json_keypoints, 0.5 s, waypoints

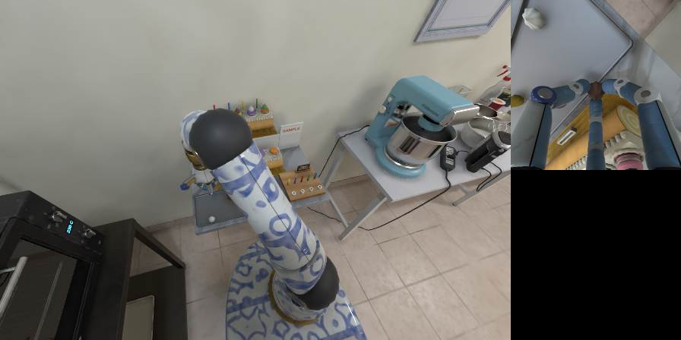R 482 205 63, 0 0 -100, 99 15 0, 18, tips 0 -17 147, 15 9 146, -15 9 146. Base. Head -14 51. Camera 14 132 723, 61 -16 -78, -25 -97 0
{"arm": {"points": [482.4, 204.8, 183.0, 463.3, 201.9, 63.1, 501.1, 207.6, 63.0], "thumb": [0.0, -16.9, 147.0], "index": [14.9, 9.1, 146.4], "middle": [-14.7, 8.6, 146.3]}, "base": [0.0, 0.0, 0.000], "head": [-0.251, 0.892]}

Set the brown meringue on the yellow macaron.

{"arm": {"points": [519.9, 98.7, 240.2, 510.5, 90.5, 120.3, 527.9, 106.5, 120.1], "thumb": [0.0, -12.5, 145.2], "index": [10.1, 6.0, 144.4], "middle": [-9.3, 5.1, 143.8]}, "head": [-0.248, 0.891]}
